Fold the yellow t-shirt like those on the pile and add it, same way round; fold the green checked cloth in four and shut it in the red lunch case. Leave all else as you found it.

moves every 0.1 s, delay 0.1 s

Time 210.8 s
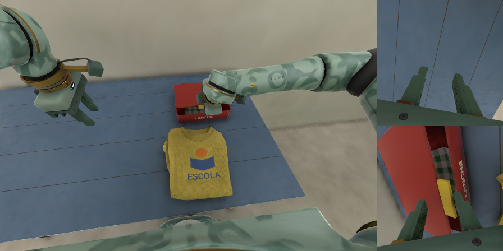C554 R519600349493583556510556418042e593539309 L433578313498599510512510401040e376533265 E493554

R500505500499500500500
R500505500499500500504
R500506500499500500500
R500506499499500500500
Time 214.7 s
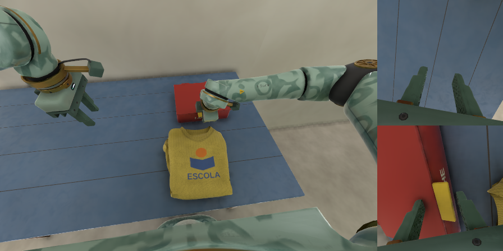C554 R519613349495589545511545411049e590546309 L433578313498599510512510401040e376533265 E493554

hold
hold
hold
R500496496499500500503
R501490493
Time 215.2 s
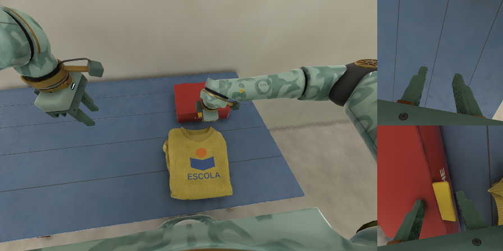C554 R519613349495590544511544411049e590546309 L433578313498599510512510401040e376533265 E493554

R502482490
R503478488
R508476486499500500500
R514477486498500499500
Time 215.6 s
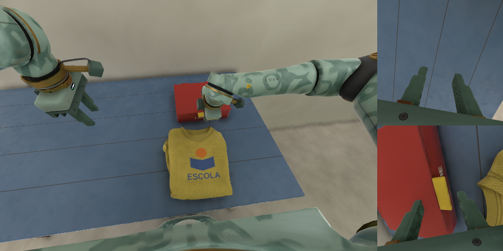C554 R520605343494590543511544411052e594541308 L433578313498599510512510401040e376533265 E493554

R520477487497500499500
R523478487496500499503
R524479487496500499500
R524479487496500499503
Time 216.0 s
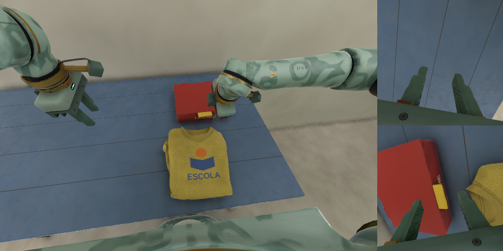C554 R528596338495592540511540409055e600536305 L433578313498599510512510401040e376533265 E493554

R524479487496500499500
R524479487496500500500e522485483
R524479487496500500500
R524479487496500499500
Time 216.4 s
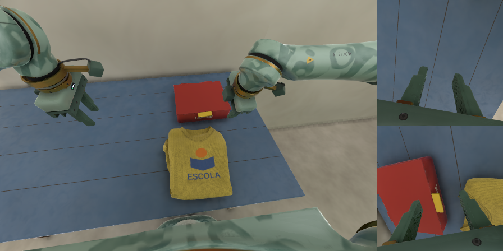C554 R539587332495594534511534407057e612530297 L433578313498599510512510401040e376533265 E493554

R522480488496500499500
R520483490496500499503
R516487492497500499500
R511490494
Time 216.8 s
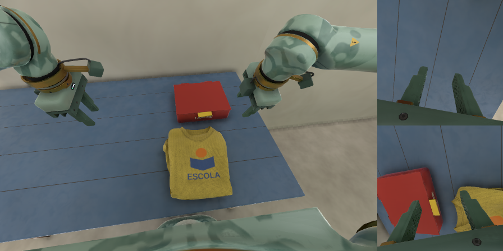C554 R547579328496595529512530405060e619527290 L433578313498599510512510401040e376533265 E493554

R506494496
R502498499499500500500
hold
hold
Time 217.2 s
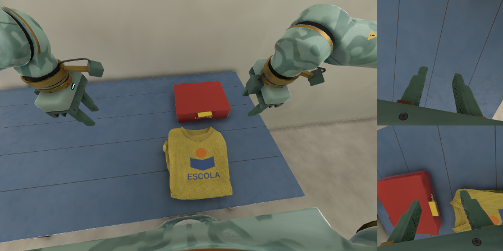C554 R549578327496596528512529405060e620526289 L433578313498599510512510401040e376533265 E493554

hold
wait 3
R501499500
hold
R501500500
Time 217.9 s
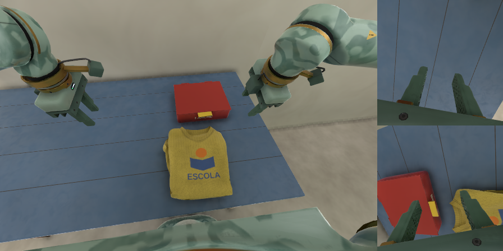C554 R549578327496596528512528405060e620526289 L433578313498599510512510401040e376533265 E493554

hold
hold
hold
R500499499
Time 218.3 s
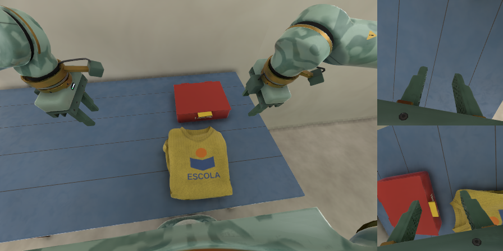C554 R549578327496596528512528405060e620526289 L433578313498599510512510401040e376533265 E493554

hold
hold
hold
hold
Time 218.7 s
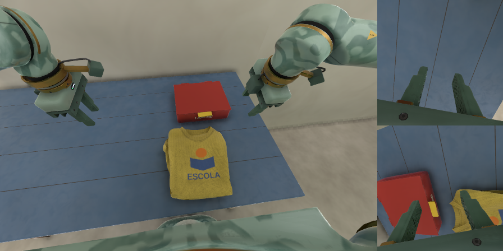C554 R549578327496596528512529405060e620526289 L433578313498599510512510401040e376533265 E493554

hold
hold
hold
hold
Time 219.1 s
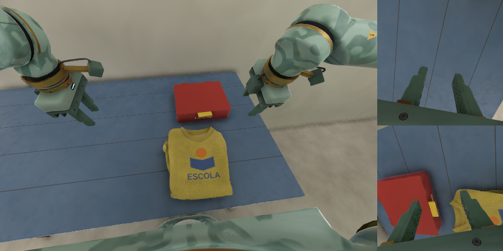C554 R549578327496596528512529405060e620526289 L433578313498599510512510401040e376533265 E493554

done
